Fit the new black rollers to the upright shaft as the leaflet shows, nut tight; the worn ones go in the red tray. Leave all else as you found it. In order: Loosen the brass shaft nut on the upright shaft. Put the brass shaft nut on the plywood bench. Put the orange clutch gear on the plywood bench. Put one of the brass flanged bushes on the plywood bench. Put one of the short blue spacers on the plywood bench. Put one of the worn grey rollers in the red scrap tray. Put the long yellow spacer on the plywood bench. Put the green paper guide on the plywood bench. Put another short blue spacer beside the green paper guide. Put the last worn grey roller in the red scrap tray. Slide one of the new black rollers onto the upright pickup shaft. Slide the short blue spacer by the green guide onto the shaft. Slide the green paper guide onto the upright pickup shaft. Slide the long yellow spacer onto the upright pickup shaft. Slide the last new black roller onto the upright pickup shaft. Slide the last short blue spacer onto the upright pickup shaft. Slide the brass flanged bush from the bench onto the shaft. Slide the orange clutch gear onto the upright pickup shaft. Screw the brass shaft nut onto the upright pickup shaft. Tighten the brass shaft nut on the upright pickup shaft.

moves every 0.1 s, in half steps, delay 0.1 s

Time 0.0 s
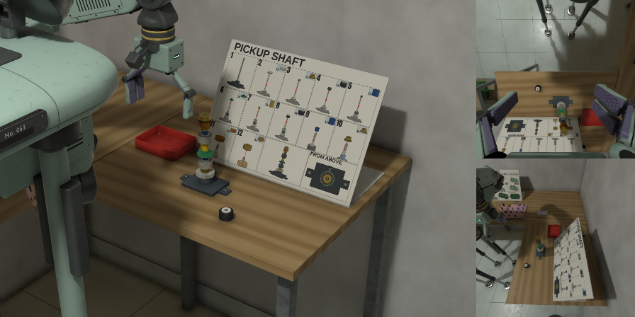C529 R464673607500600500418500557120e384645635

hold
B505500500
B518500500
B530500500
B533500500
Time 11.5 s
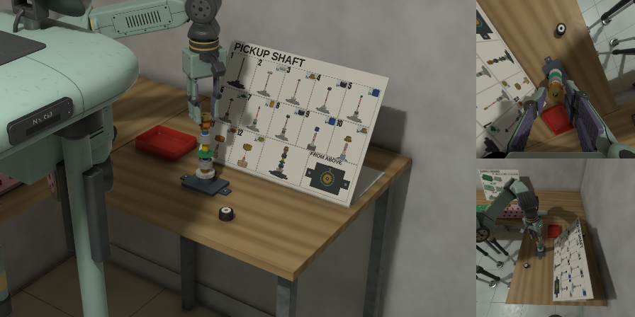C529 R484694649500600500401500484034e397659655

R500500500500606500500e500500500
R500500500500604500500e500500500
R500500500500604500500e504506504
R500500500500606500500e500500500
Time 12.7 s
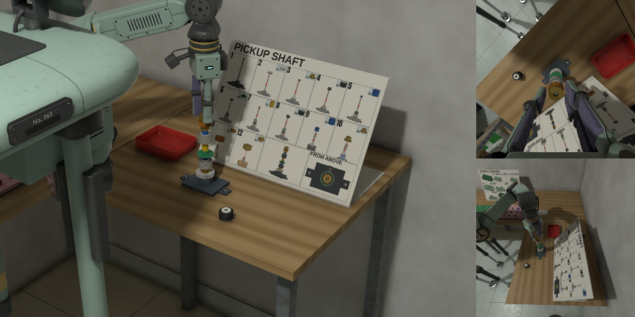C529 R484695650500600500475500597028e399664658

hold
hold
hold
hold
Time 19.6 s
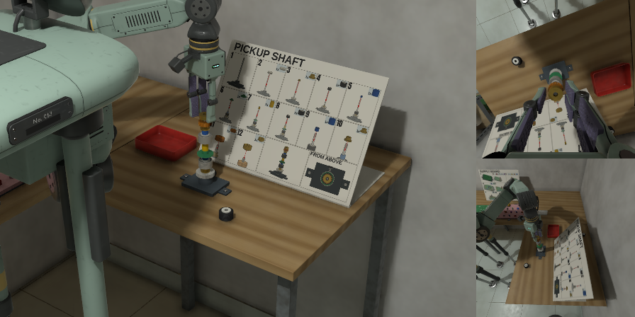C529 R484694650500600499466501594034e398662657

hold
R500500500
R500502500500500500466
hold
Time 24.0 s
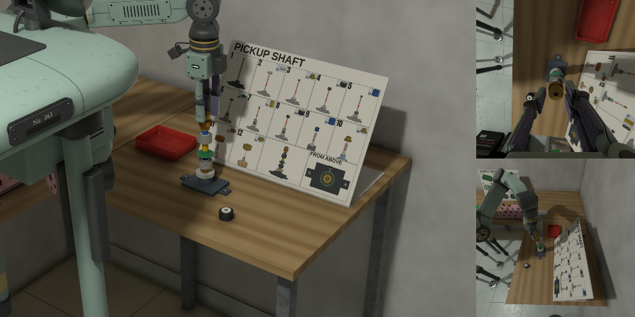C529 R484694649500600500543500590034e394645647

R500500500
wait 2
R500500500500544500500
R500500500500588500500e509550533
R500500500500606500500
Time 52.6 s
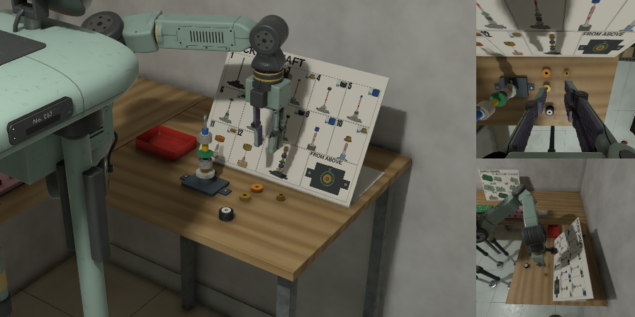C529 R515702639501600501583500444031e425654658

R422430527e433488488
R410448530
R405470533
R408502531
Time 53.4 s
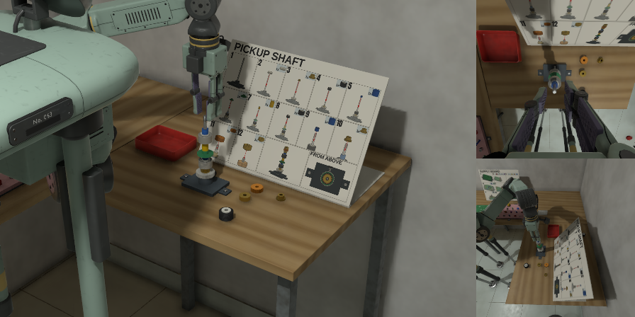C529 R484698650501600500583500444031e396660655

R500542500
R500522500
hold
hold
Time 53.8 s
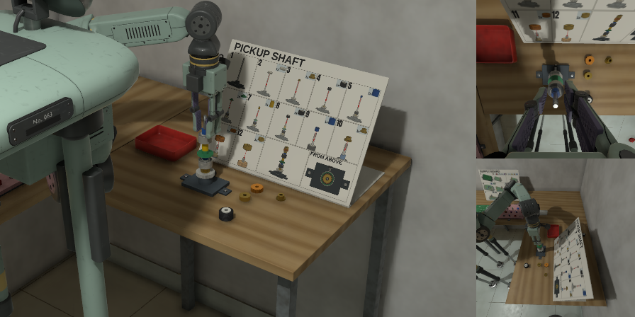C529 R484704650500600500583500444031e396663656

hold
R498500500500500500469
hold
R500500500
hold
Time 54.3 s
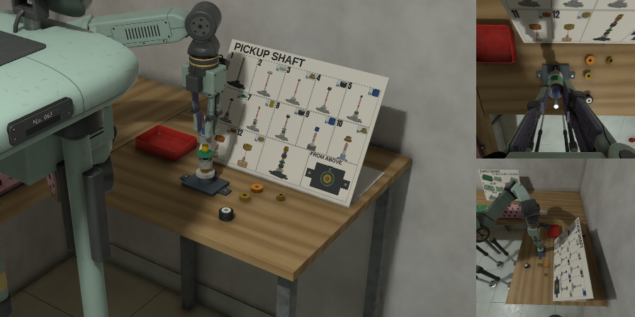C529 R484704650500600500583500444014e396663656

hold
hold
hold
hold
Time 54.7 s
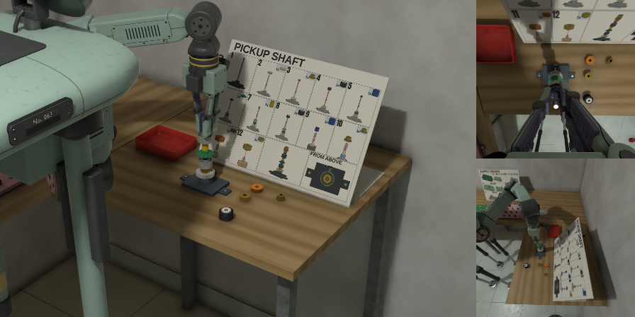C529 R484704650500600500583500444013e396663656

R500488500
R500470500
R500450500e510482497
R500432500
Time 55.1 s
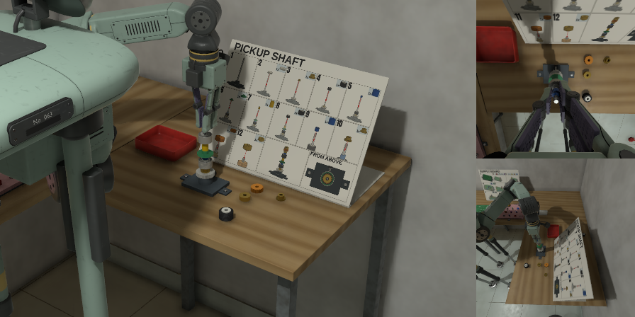C529 R484696650500600500583500444012e397660655

R513430491
R538444472
R562468458
R576500451
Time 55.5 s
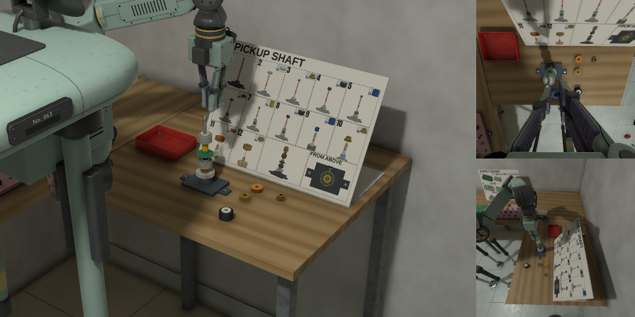C529 R493686643500600500583500444012e406652655

R578530449
R570552451
R560568458
R555580463e554526517
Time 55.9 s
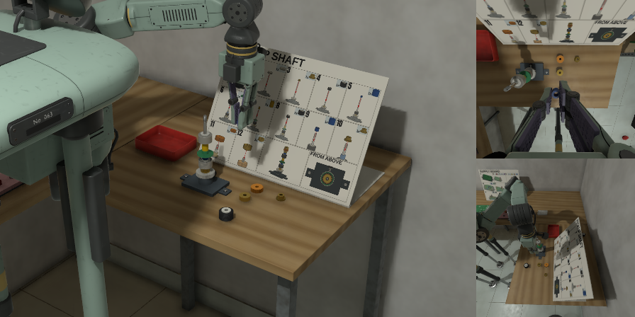C529 R507695634499600501583501444012e421650656

R549586467
R543592470
R538596474
R532600479
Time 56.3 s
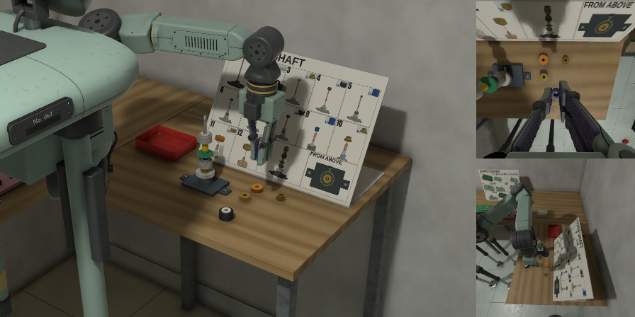C529 R517718627499600501583501444012e432657659

R523594486
R513592491
R505578493
R502552498
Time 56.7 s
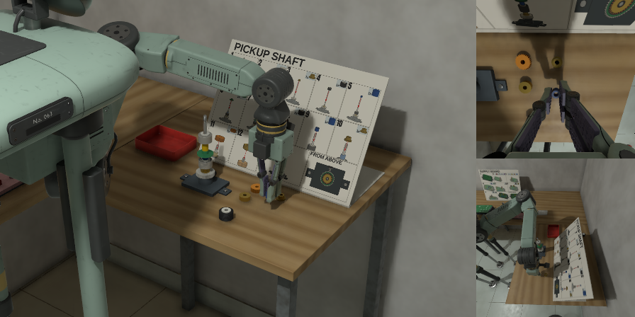C529 R520734625500600500583500444012e438664662

R500528500
R498512500
hold
hold
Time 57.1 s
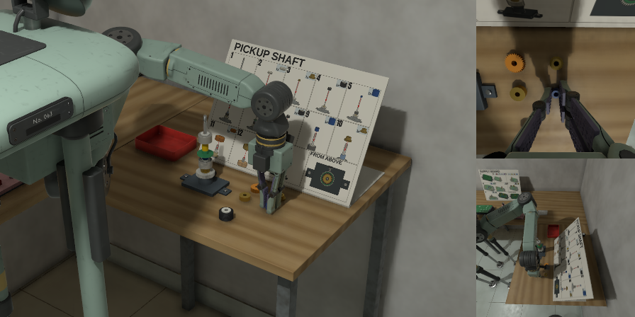C529 R520738625500600500583500444012e438666662

hold
R500502500500500500512
hold
hold
hold
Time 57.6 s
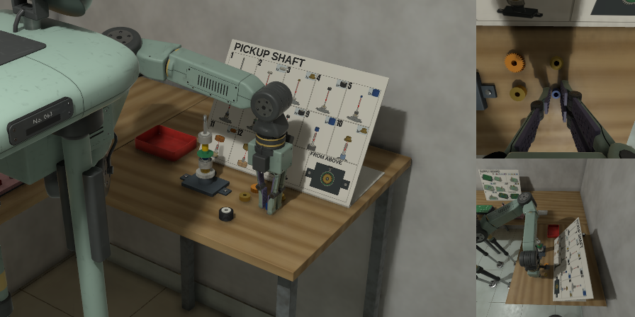C529 R520738625500600500583500444025e438666662

hold
hold
R500484500
R500458500
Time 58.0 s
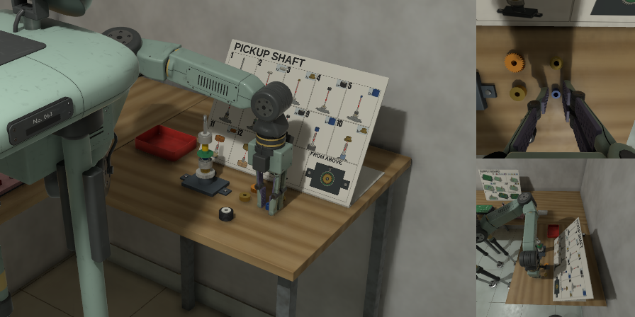C529 R520737625500600500583500444025e437665662

R494428505500500500523e489476493
R487406509
R477396516
R468396521
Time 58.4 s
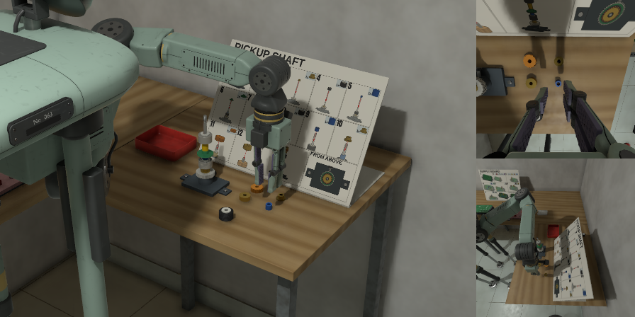C529 R516715627501600501583500444039e432658660

R458404528
R451408535
R443412539
R438420542
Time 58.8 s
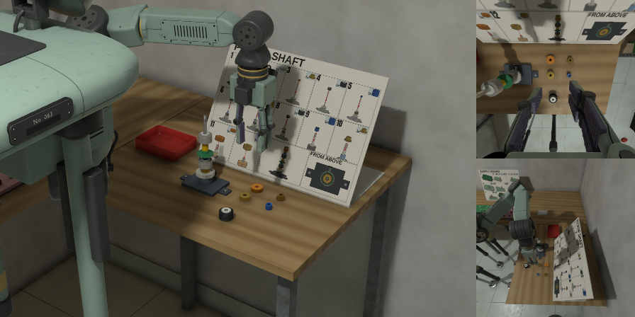C529 R505695635501600500583499444048e420651657

R430434549e437498490
R421454556
R419486556
R424520551
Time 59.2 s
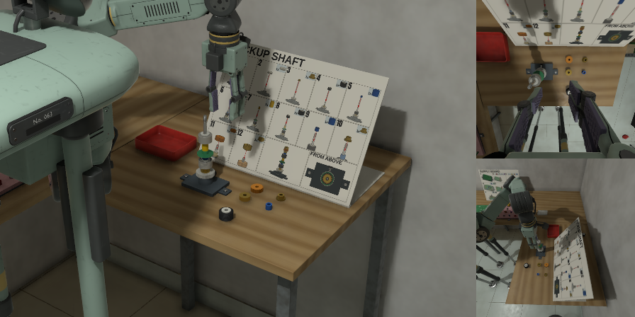C529 R491688645501600500583499444048e404653655

R447552535
R475580516
R496584502500502502500
R500570500
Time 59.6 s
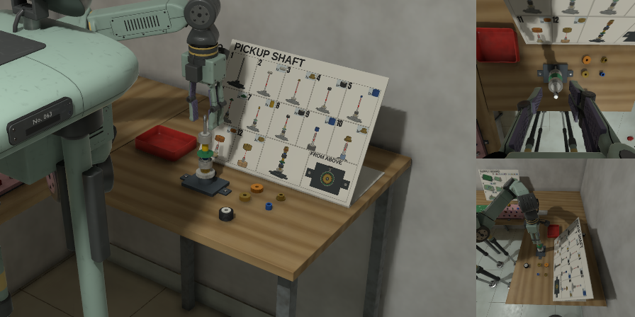C529 R484702650500600500582500443048e396662656

R500546500
R500520500
hold
hold
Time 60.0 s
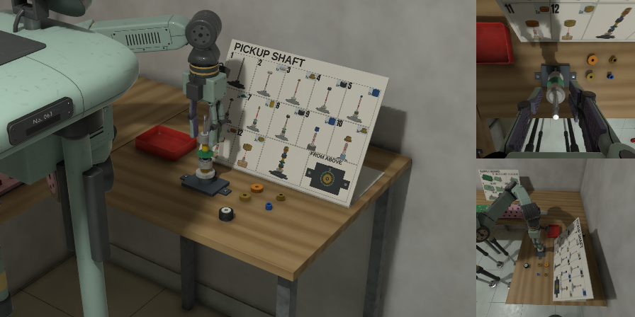C529 R484708650500600500582500443048e395664656

R500498500500500500460
R500498500500500500460
R500500500500500500460
R500500500500500500460
R500500500500500500466
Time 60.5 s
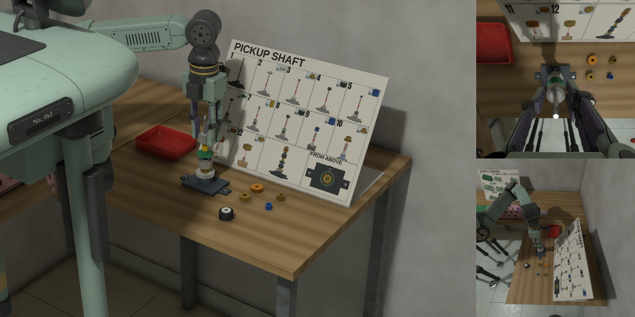C529 R484708650500600500582500443031e395664656

hold
hold
hold
R500496500
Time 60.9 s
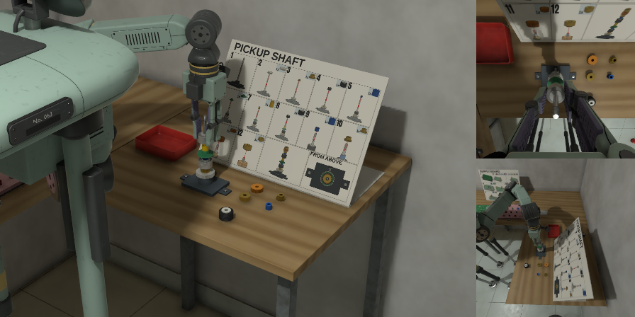C529 R484708650500600500582500443030e395664656

R500470500
R500440500
R500414500e513466493
R496404504
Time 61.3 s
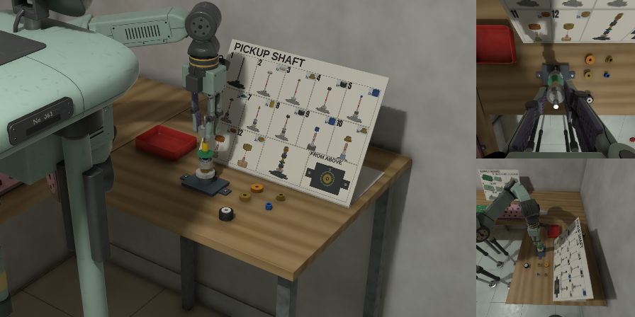C529 R484696650500600500582500443030e397659655

R484422524
R466448547
R452480567e464494481
R445504577e454494476
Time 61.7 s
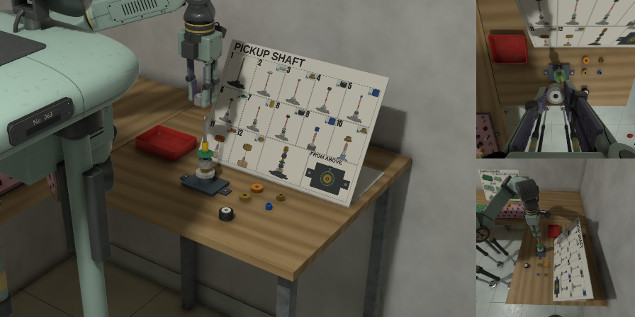C529 R479684657500600500582500443030e393655652

R445522577e456510484
R445536577e461524490
R449546573e464510483
R450550569e466508483
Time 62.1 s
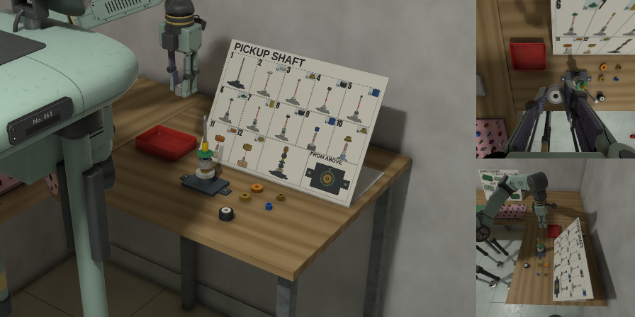C529 R467690674500600499582499443030e384658648

R452554567
R454564565
R461570556
R464578550
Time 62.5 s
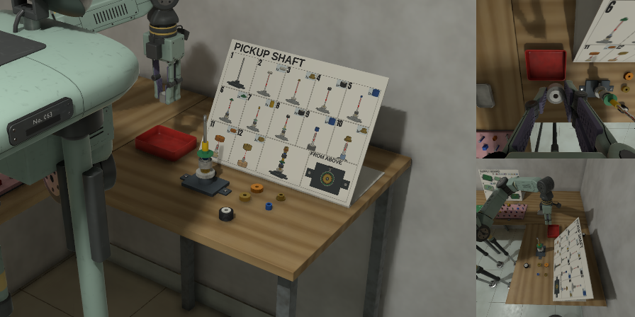C529 R457703688500600499582499443030e379665648

R473586537
R484588524
R493574511
R498552502
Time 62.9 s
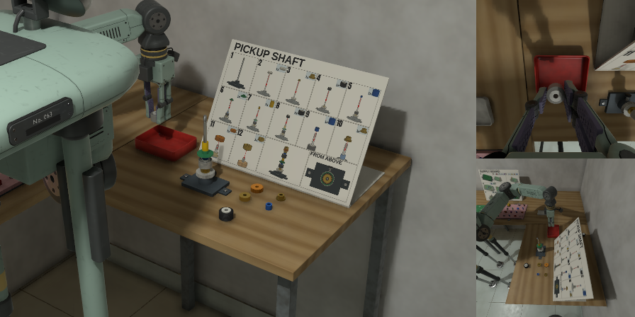C529 R452723695500600500582500443030e376674648

R500528498
hold
hold
hold
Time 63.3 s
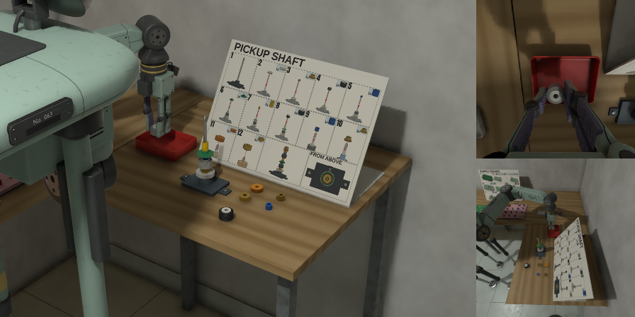C529 R452726695500600500582500443030e375676648

R498524500
R496546500
R496548498
R500534498
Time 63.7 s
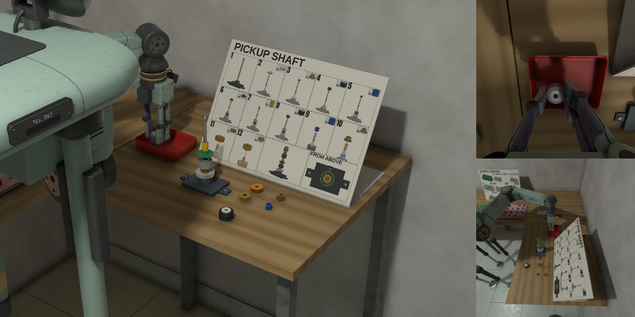C529 R452734695500600500582500443030e374680648

R500516500
R500506500
hold
hold
R500502500500500500512
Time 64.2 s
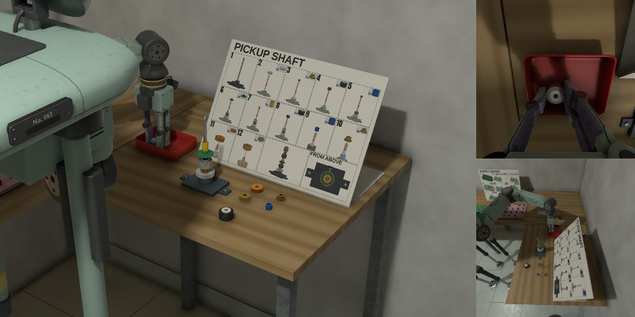C529 R452736695500600500582500443030e374681648

hold
hold
hold
R500486500
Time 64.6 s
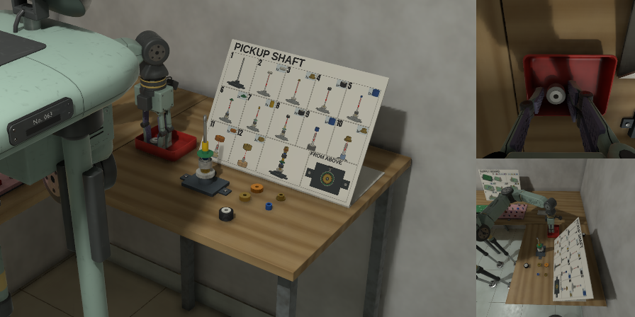C529 R452736695500600500582500443042e374681648

R500460500
R504432496500500500489
R513414485
R521406472
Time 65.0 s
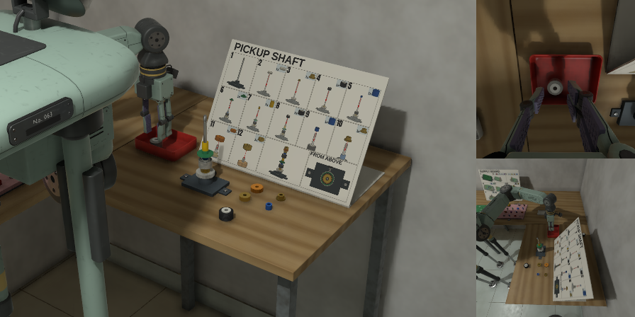C529 R453723693500600500582500443038e375674648

R529408461
R536418452e522460504
R543422444
R545430440
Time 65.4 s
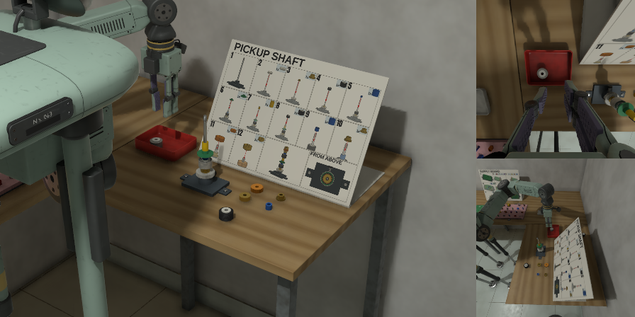C529 R460705683500600501582500443031e379664648

R546432435498500500500
R550438433
R552444431
R555456425
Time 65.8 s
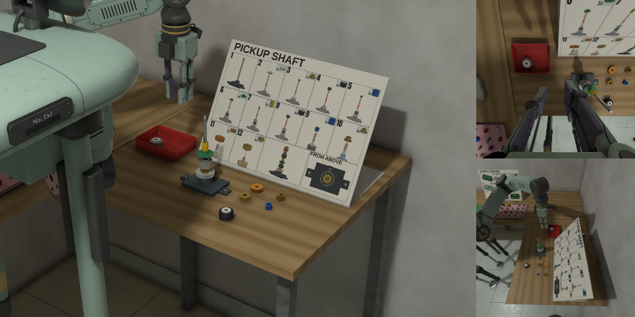C529 R471691669500600500582500443031e386654648

R557472420
R555496425
R548524433
R534548455
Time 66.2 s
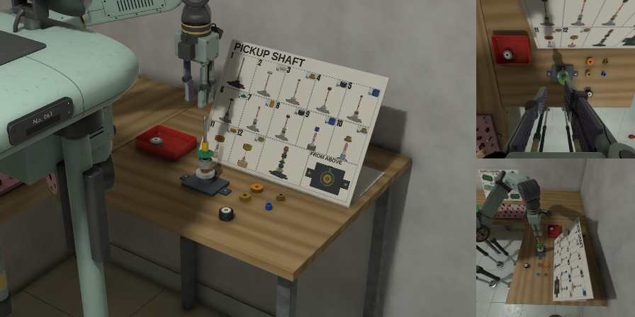C529 R482689652500600501582501443031e394648649

R516566478
R504576498
R498582502
R498574500
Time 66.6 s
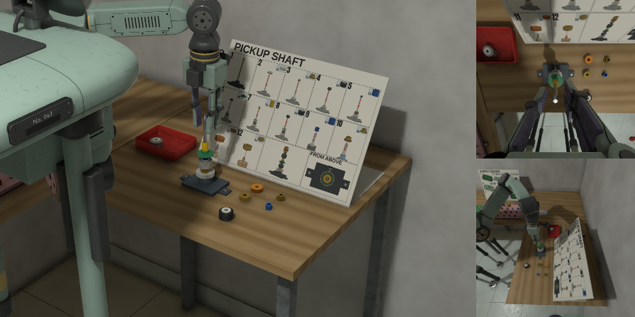C529 R484705650500600500582500443031e394654652

R500554500
R500532500
R500514500
R500502500500498500500
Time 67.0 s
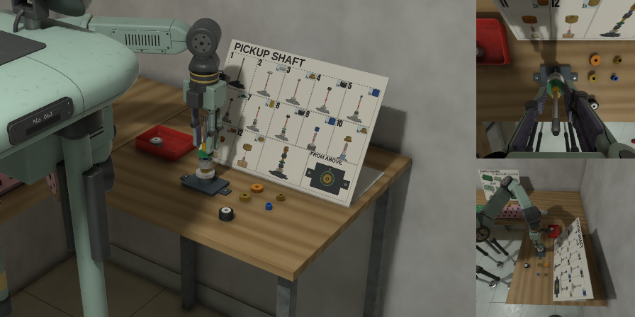C529 R484713650500600500582500443031e394657653

hold
R500500500
R500500500500500500469
hold
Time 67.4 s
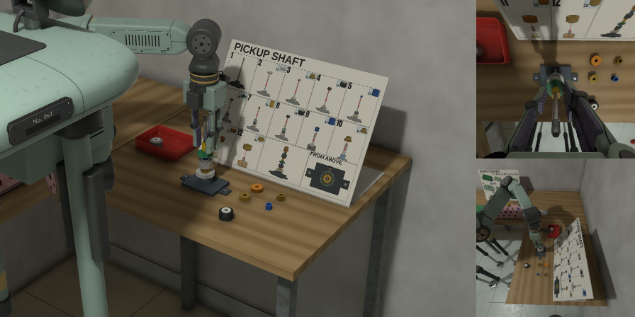C529 R484713650500600500583500444030e394657653

hold
hold
hold
hold
